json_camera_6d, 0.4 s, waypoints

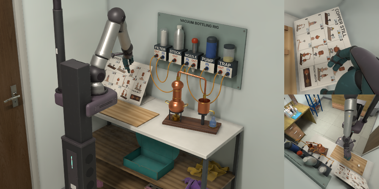R -97 -172 3020, 18 85 50, -22 -46 86, 48, tips 15 15 124, 23 78 125, 6 78 125, -10 40 66, -21 39 60. Base. Camera 1354, 1 -92 -40
{"arm": {"position": [-0.097, -0.172, 3.020], "rotation": [-0.960, 0.262, -0.101, -0.216, -0.462, 0.860], "gripper": 0.048, "thumb": [0.015, 0.015, 0.124], "index": [0.023, 0.078, 0.125], "middle": [0.006, 0.078, 0.125], "ring": [-0.010, 0.040, 0.066], "little": [-0.021, 0.039, 0.060]}, "base": [0.000, 0.000, 0.000]}

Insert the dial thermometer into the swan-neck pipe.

{"arm": {"position": [-0.227, -0.132, 3.114], "rotation": [-0.875, 0.409, -0.259, -0.425, -0.394, 0.815], "gripper": 0.048, "thumb": [0.015, 0.015, 0.124], "index": [0.024, 0.078, 0.126], "middle": [0.006, 0.079, 0.126], "ring": [-0.010, 0.040, 0.065], "little": [-0.021, 0.039, 0.060]}, "base": [0.000, 0.000, 0.000]}
